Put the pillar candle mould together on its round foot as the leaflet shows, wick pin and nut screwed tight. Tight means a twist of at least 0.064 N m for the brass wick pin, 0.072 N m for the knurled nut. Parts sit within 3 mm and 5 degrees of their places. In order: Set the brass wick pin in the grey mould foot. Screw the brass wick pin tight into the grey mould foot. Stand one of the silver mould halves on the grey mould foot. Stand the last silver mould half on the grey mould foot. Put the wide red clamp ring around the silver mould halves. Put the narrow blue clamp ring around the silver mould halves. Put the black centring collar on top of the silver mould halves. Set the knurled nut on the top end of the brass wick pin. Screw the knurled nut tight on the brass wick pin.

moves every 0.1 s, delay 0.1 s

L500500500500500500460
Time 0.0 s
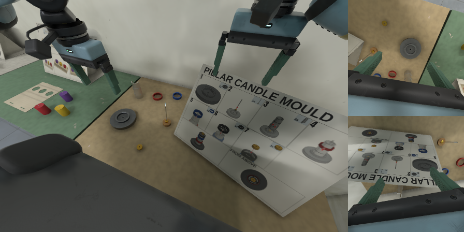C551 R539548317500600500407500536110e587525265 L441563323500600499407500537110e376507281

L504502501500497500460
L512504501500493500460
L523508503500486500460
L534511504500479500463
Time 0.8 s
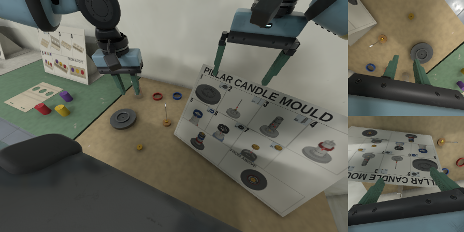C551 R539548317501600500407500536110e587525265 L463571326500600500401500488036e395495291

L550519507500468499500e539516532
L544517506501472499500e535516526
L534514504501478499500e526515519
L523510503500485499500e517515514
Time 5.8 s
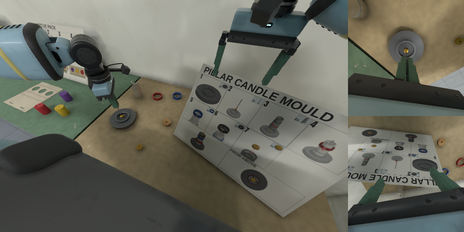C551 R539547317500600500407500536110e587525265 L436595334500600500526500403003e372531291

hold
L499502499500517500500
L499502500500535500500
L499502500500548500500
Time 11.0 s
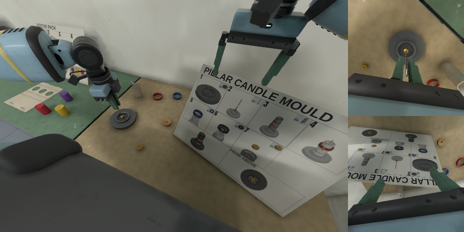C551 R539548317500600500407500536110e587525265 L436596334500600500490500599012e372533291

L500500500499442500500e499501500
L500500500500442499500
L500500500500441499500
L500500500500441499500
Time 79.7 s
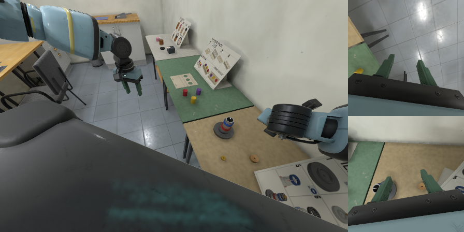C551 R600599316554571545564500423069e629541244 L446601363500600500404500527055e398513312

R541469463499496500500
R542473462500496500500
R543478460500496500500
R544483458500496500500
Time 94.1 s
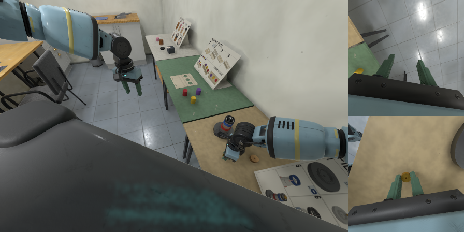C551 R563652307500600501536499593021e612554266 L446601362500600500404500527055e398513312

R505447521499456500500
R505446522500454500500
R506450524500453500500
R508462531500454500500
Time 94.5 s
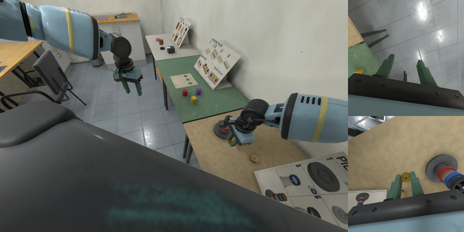C551 R565630316500600500474500597021e613542264 L446601363500600500404500527055e398513312

R509476537500456500500e489505510
R511490542500458499500e484514515
R512499545500460499500
R511506545500462499500
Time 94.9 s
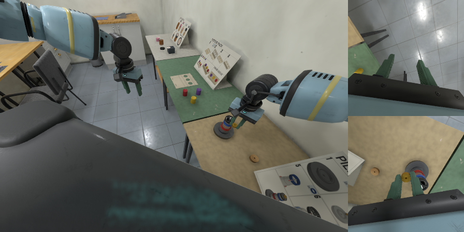C551 R569618332500600500420500560021e608543268 L446601363500600500404500527055e398513312

R511509543501463500500
R510512537501468499500
R507510527501477499500
R504507516501485499500
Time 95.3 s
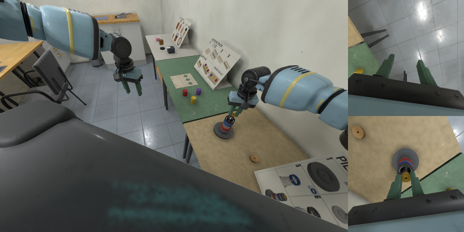C551 R573621350499600499401499511021e595551277 L446601363500600500404500527055e398513312

R502503507
hold
hold
hold
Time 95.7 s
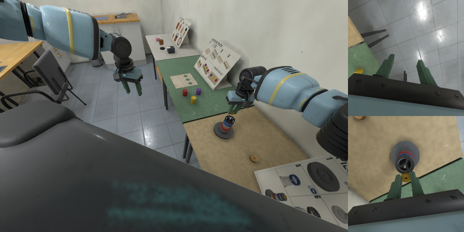C551 R574623354500600500400500498021e590553280 L446601363500600500404500527055e398513312

R500502496500498500500
R500504492500497500500
R500505490500497500500
R500505491500498500500
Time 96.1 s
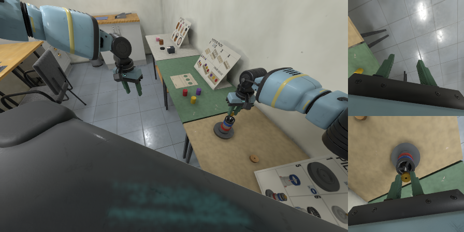C551 R574624352500600500400500495021e592553279 L446601363500600500404500527055e398513312

R499506494
R500507498
R500507500
R500507500500499500500
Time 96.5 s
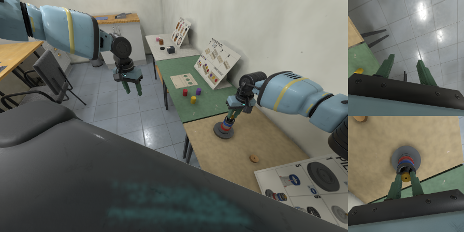C551 R574627350500600500400500494021e595554277 L446601363500600500404500527055e398513312

R500507500
R500506500
R500504500
hold
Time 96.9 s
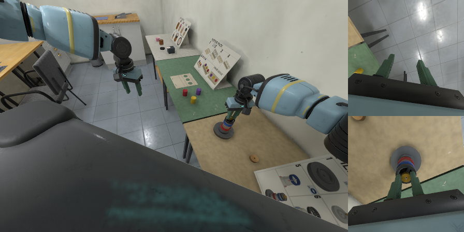C551 R574629350500600500400500493021e594555278 L446601363500600500404500527055e398513312

hold
R501502500500517500500
R501502500500535500500
R501502500500548500500
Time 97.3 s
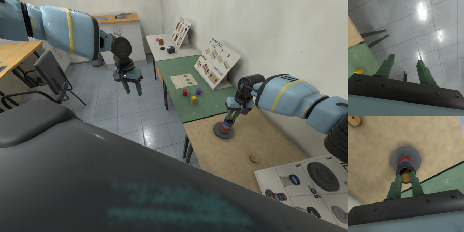C551 R574629350500600500401500510021e594555278 L446601363500600500404500527055e398513312

R500502500500555500500
R501502500500558500500e499496501
R501502500500558501500
R501502500500558500500
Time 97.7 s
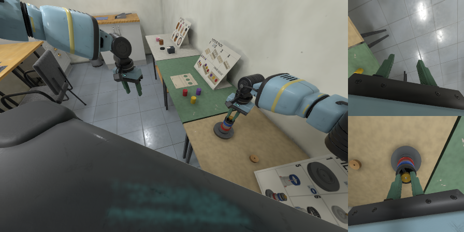C551 R574629350500600500438500579021e594554278 L446601363500600500404500527055e398513312

R501502500500558500500
R501502500500559500500
R501502500500559500500
R501502500500558500500
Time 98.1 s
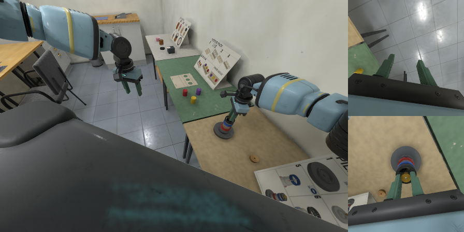C551 R574629350500600500520500598021e593554278 L446601363500600500404500527055e398513312

R501502500501558500500e499495501
R501502500501559500500
R501502500500559500500
R501502500500558500500
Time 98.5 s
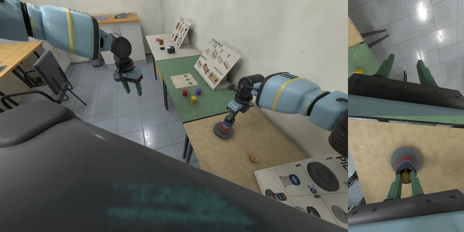C551 R574629350500600500588500548021e593552278 L446601363500600500404500527055e398513312

R501502500500558500500
R501502500500558500500
R501502500500558500500
R501502500500558500500
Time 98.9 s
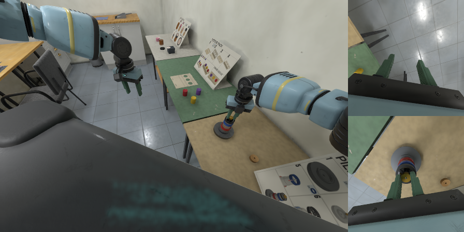C551 R574629350500600500593500464021e592551279 L446601363500600500404500527055e399513312

R501502500500558500500e498494502
R501502500500558501500
R501502500500558501500
R501502500500558500500
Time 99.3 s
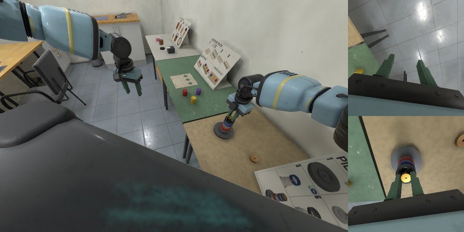C551 R574629349500600500534500406021e592549279 L446601362500600500404500527055e398513312

R501502500500559500500
R501502500500559500500
R501502500500557500500
R501502500500549500500
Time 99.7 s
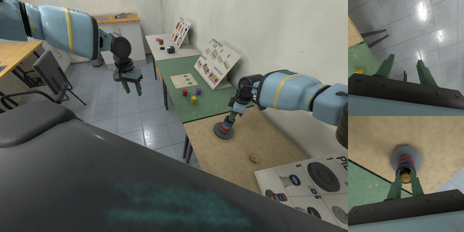C551 R574629349500600500450500413021e591547279 L446601362500600500404500527055e398513312

R501502500500538500500
R501502500500522500500
hold
hold
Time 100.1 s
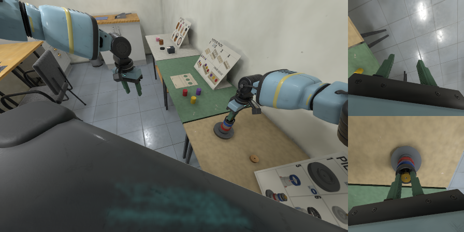C551 R574629349500600500417500445021e590546279 L446601362500600500404500527055e398513312

hold
R501502500500500500514
R501502500500500500510
hold
R500499501
